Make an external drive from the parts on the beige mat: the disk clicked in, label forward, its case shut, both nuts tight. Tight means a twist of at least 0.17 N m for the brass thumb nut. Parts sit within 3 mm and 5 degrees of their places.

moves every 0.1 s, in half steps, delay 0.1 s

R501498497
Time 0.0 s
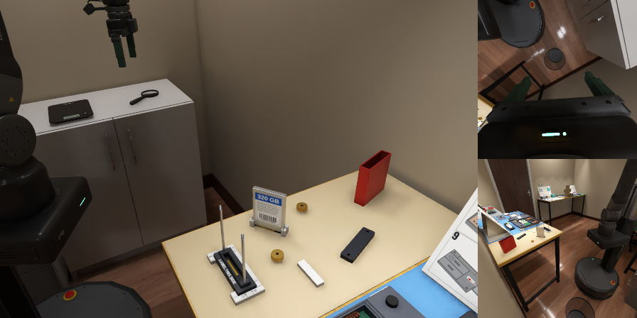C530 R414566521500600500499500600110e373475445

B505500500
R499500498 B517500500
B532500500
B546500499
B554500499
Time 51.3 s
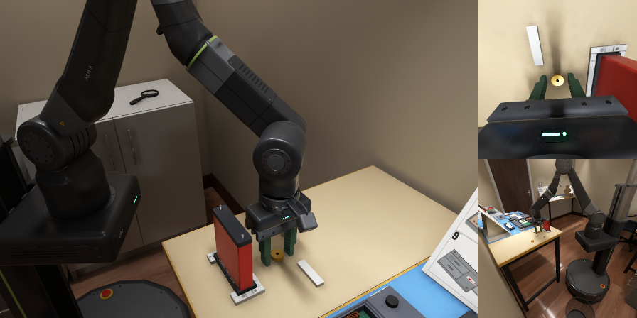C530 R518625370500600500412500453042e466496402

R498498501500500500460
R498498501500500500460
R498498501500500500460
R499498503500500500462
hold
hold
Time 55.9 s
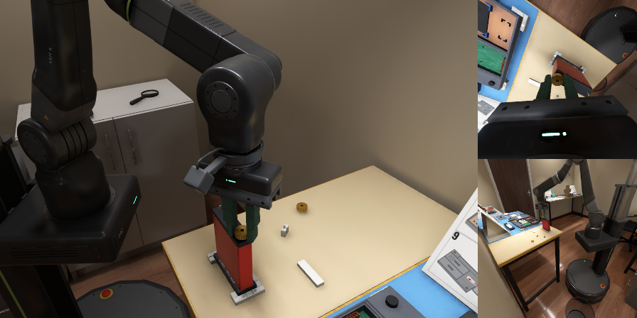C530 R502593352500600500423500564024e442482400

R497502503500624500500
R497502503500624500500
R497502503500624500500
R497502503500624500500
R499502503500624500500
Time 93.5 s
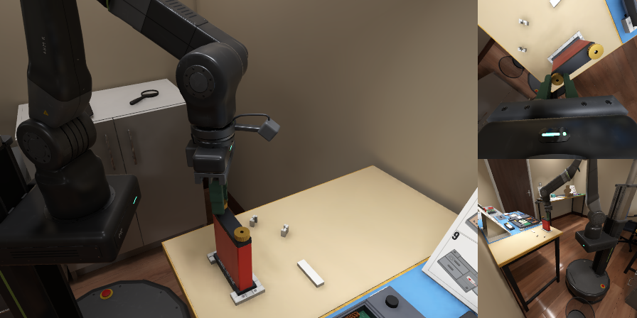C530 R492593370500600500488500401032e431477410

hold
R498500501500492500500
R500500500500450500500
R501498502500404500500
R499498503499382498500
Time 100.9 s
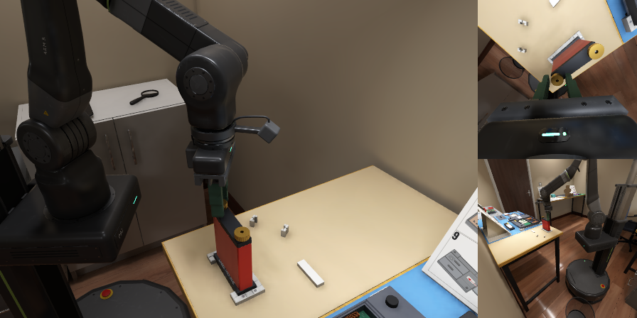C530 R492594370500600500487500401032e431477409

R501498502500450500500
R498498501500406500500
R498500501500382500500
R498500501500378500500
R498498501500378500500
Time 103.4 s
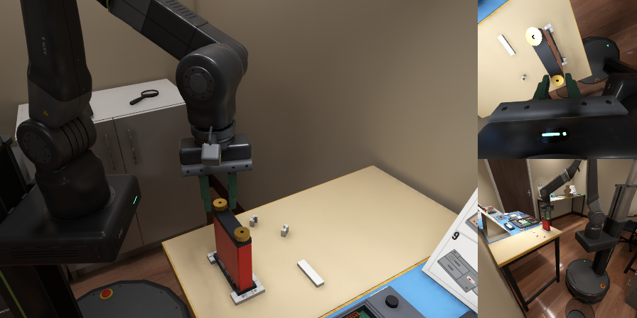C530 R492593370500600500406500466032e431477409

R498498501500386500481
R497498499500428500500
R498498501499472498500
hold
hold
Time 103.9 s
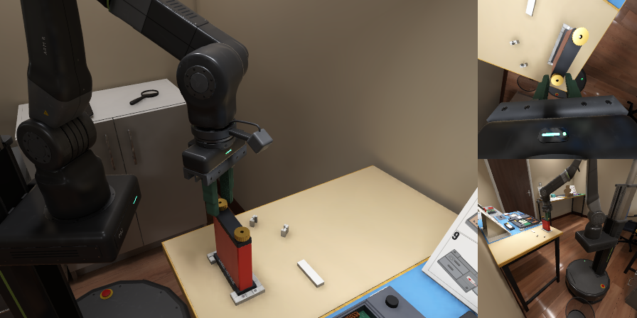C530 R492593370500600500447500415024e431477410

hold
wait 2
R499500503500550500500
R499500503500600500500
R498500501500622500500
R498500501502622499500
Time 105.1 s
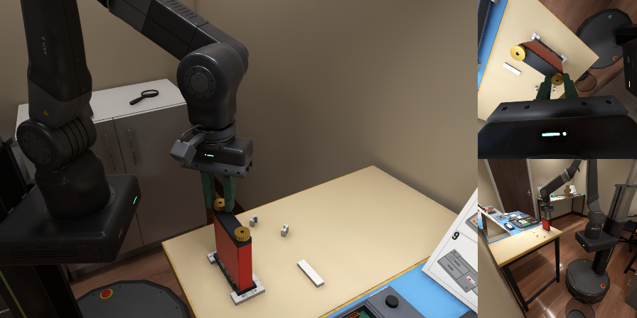C530 R492593370500600500411500545024e431477409

R498500501500622500500
R499500503500622500500
R499500503500624500500
R500500500500624500500
R500500500500622500500
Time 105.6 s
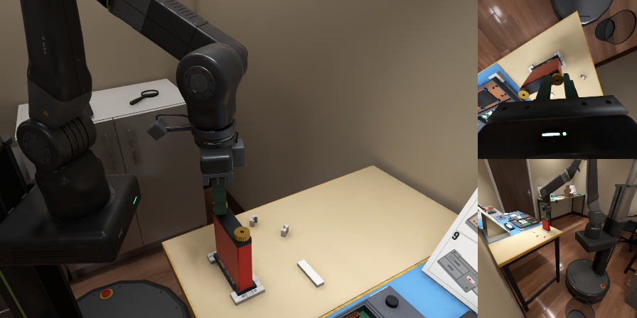C530 R492593370500600500502500600024e431477410

R498500501500622500500
R498500501500622500500
R498500501500622500500
R500500500500622500500
R500500500500622500500
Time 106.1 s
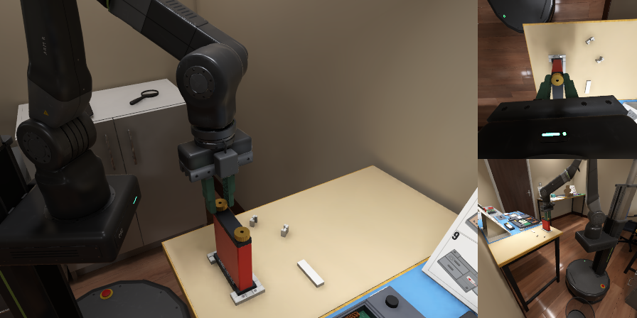C530 R492593370500600500591500541024e431477410

R498500501500622500500
R498500501500622500500
R498500501500622500500
R498500501500624500500
R498500501500624500500
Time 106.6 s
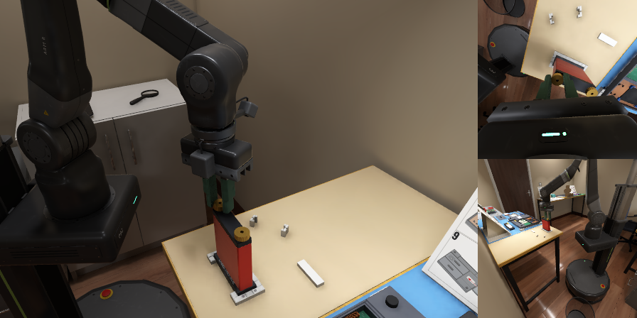C530 R492593370500600500569500428024e431477409

R498500501500622500500
R498500501500614500510
R498500501500572500508
R498500501500528500500
hold
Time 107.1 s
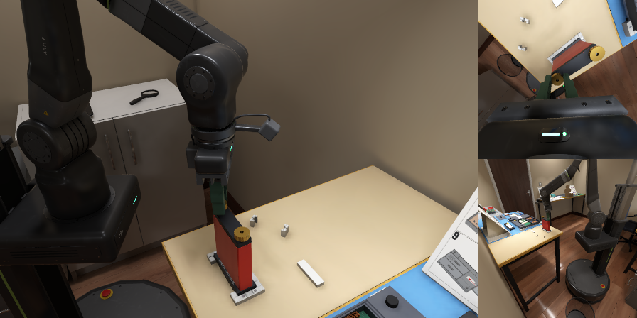C530 R492594370500600500488500401024e431477409

hold
hold
R501500502500490500500
R501500502500450500500
R498498501500404500500
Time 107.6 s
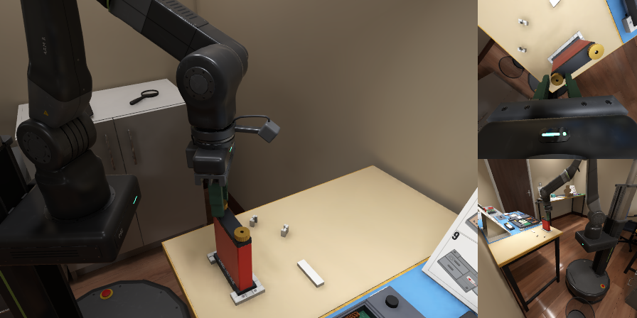C530 R492594370500600500494500400032e432477409

R498498501500382500500
R498498501500378500500
R499500503500378500500
R498498501500378500500
R498498501500378500500
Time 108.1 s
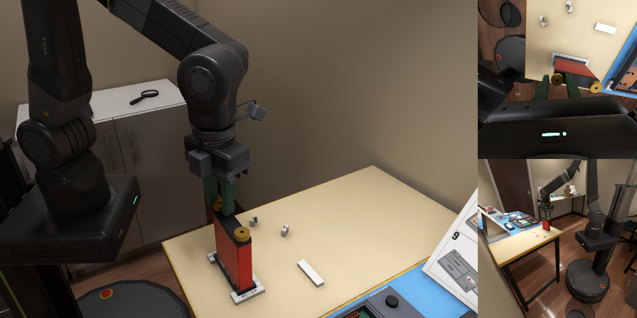C530 R492594370500600500585500447032e431477409

R498498501500378500500
R499500503500378500500
R500500500500378500500
R500500500500378500500
R498498501500378500500
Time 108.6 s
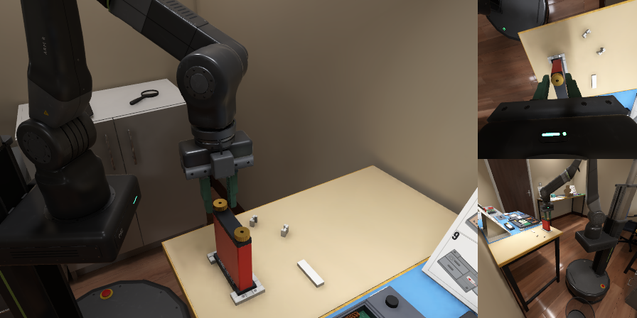C530 R492594370500600500585500553032e431477409

R499498503500378500500
R498498501500378500500
R498500501500378500500
R498498501500378500500
R498498501500378500500
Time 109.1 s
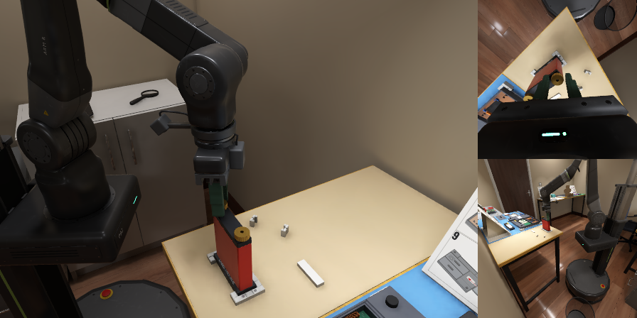C530 R492594370500600500489500599032e431477409

R498498501500378500500
R498500501500378500500
R501500502500376500500
R501498502499376498500
R498498501499378498500
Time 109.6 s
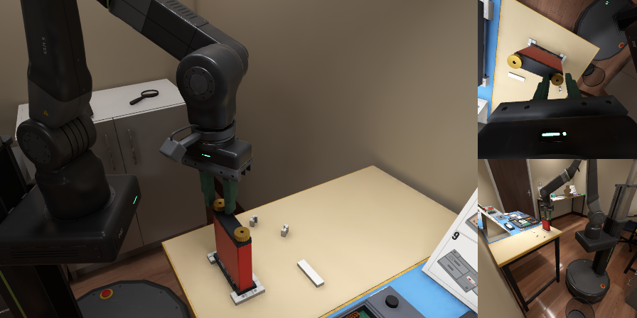C530 R492594370500600501405500532032e431477409

R498498501500378500500
R498500501498378501500
R498500501499378498500
R498498501500386500481
R498498501500428500500
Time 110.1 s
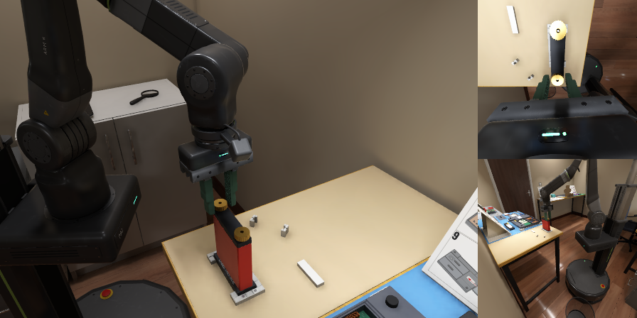C530 R492594370500600500423500437032e431477409

hold
R499500503500496500500
hold
hold
hold
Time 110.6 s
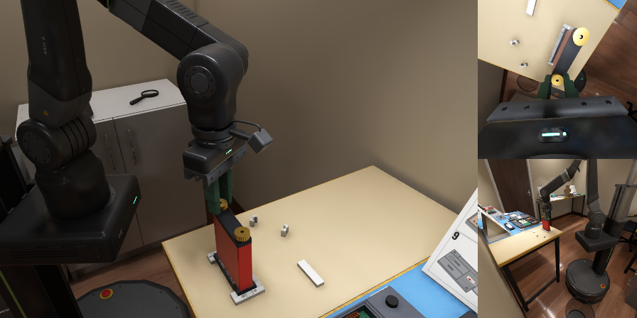C530 R492593370500600500447500415023e431477410

hold
R498500501500550500500
R498500501500600500500
R498500501500620500500
R498500501500622500500
R498500501500622500500
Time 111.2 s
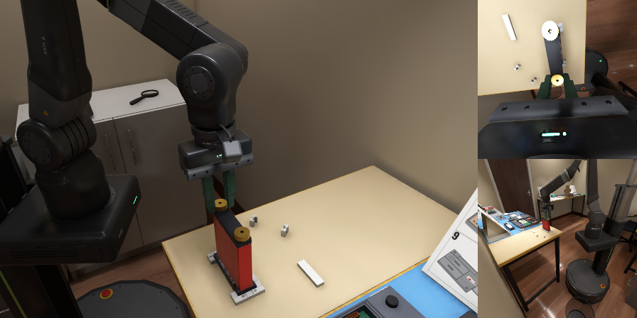C530 R492593370500600500402500479023e431477409

R498500501500622500500
R498500501500622500500
R499500503500622500500
R501500502500624500500
R500500500500624500500
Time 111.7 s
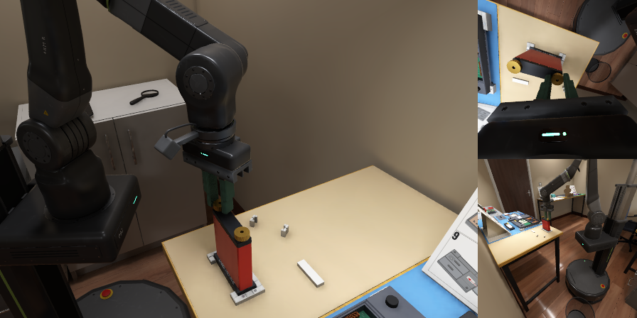C530 R492593370500600500439500580023e431477410

R498500501500622500500
R498500501500622500500
R498500501500622500500
R498500501500622500500
R498500501500622500500
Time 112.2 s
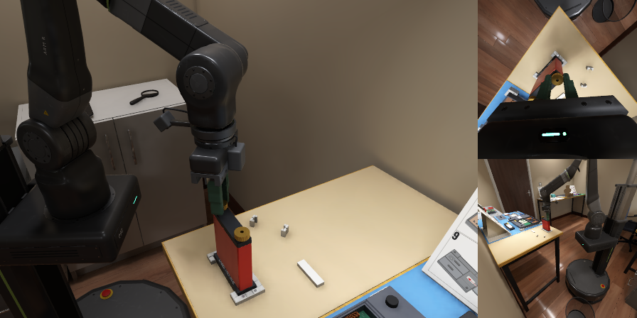C530 R492594370500600500545500589023e431477410

R498500501500622500500
R498500501500622500500
R498500501500622500500
R498500501500622500500
R500500500500624500500
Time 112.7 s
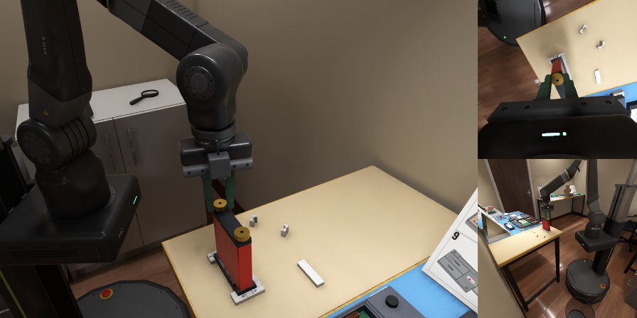C530 R492594370500600500600500509023e431477409

R500500500500624500500
R498500501500622500500
R498500501500622500500
R498500501500622500500
R498500501500622500500
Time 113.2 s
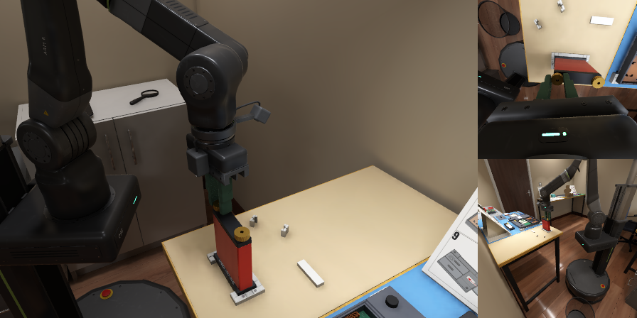C530 R492594370500600500541500409023e431477409

R498500501500614500510
R498500501500572500508
R498500501500528500500
hold
R501500502500492500500
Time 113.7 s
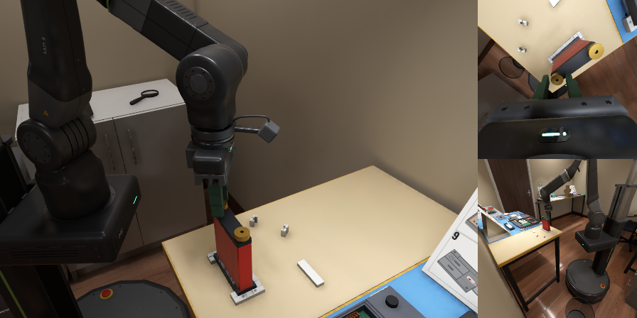C530 R492594370500600500487500401031e431477409

R501498502500452500500
R498498501500410500500
R498498501500388500500
R498500501500384500500
R499500503500384500500
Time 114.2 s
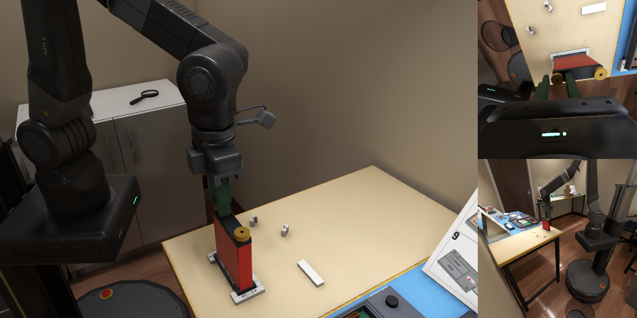C530 R492594370500600500559500419031e432477409

R498498501500384500500
R498498501500384500500
R500498500500384500500
R501500502500386500500
R498500501500386500500
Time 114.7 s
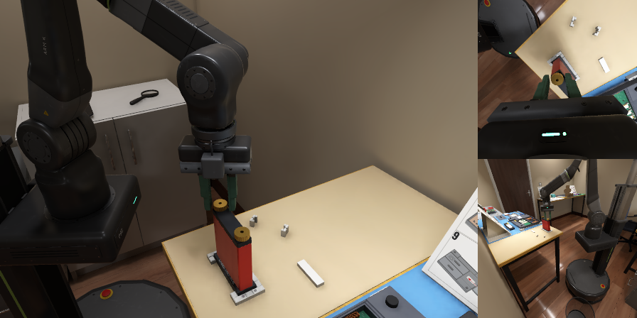C530 R492594370500600500599500512031e432477409

R498498501500384500500
R498498501500384500500
R499498503500384500500
R498500501500384500500
R498498501500384500500
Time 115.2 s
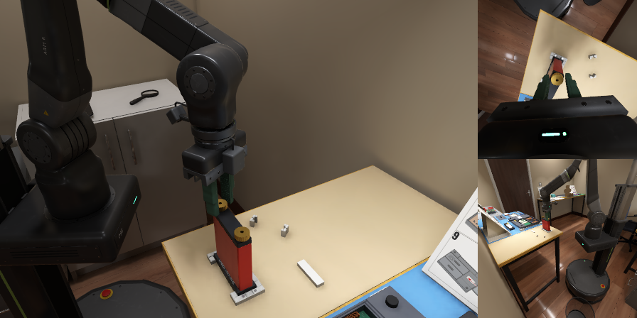C530 R492594370500600500537500593031e431477410

R498498501500392500482
R499498503500432500500
hold
R500500500500496500500
hold
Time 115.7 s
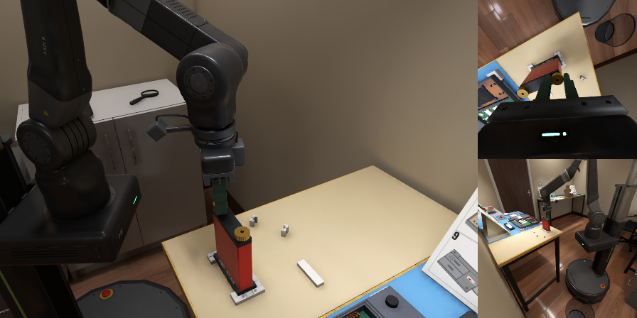C530 R492593370500600500486500599024e431477409

hold
R498500501500508500500
R498500501500544500500
R498500501500584500500
R498500501500604500500
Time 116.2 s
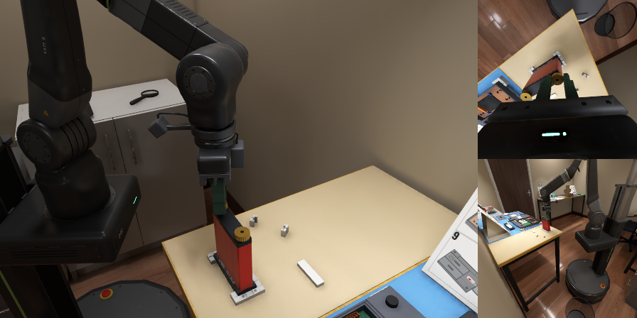C530 R492593370500600500518500598024e431477409

R498500501500606500500
R498500501500606500500
R498500501500606500500
R498502501500608500500
R499502503500608500500
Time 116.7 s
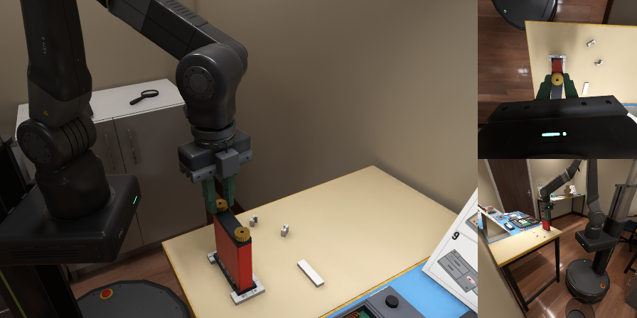C530 R492593370500600500592500540024e431477409

R499502503500606500500
R498502501500606500500
R498502501500608500500
R498502501500608500500
R499502503500608500500
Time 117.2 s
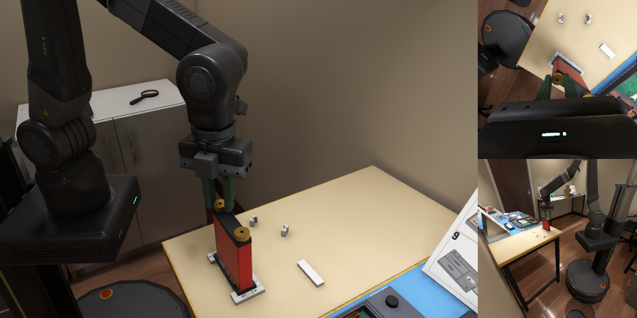C530 R492594370500600500584500446024e431477410

R499502503500602500500
R498502501500566500500
hold
hold
hold
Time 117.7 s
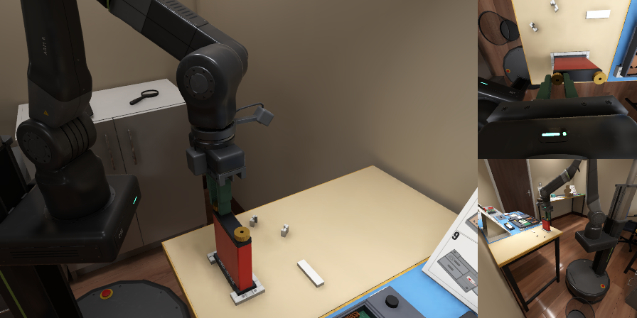C530 R492594370500600500550500413024e431477409

R501502502500502500519
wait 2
R498502501
hold
R498498501
R498488501
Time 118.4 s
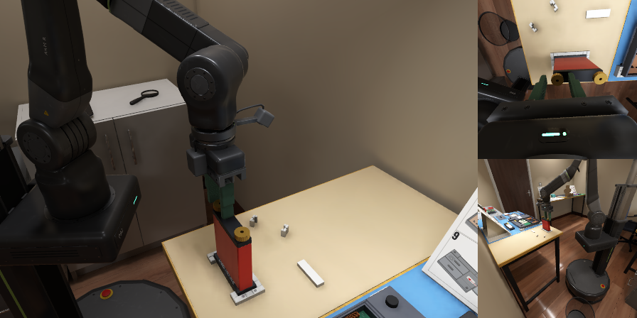C530 R492594370500600500549500413043e432477409

R498470501
R498448501500500500507
R501428502
R499416503500500500514
R498414501
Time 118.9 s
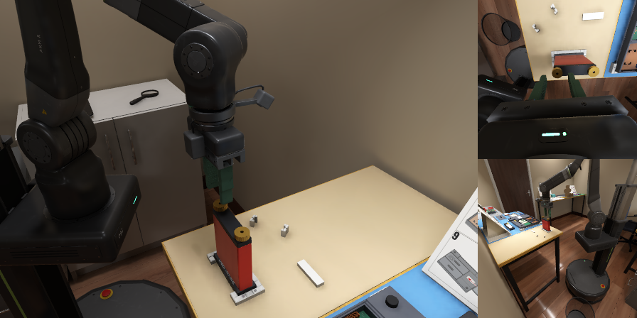C530 R492582370500600500549500413053e423475412

R498424501500500500503
R500442500
R501464502
hold
R498496501
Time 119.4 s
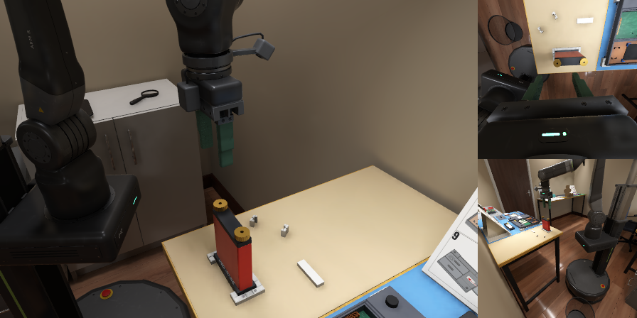C530 R492566370500600500549500413060e418474414

hold
hold
hold
hold
hold
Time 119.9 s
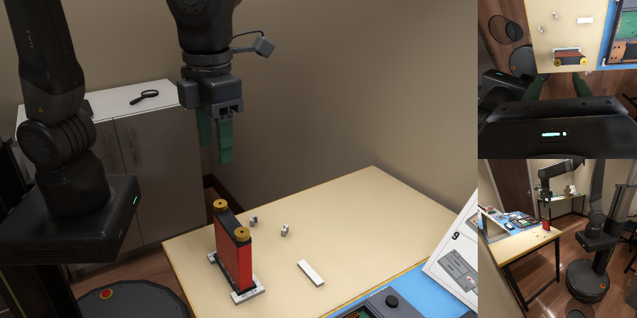C530 R492566370500600500549500413060e418473414

hold
hold
hold
hold
hold
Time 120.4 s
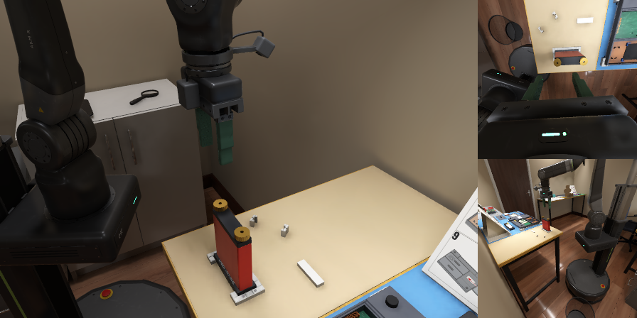C530 R492566370500600500549500413060e418473414

done
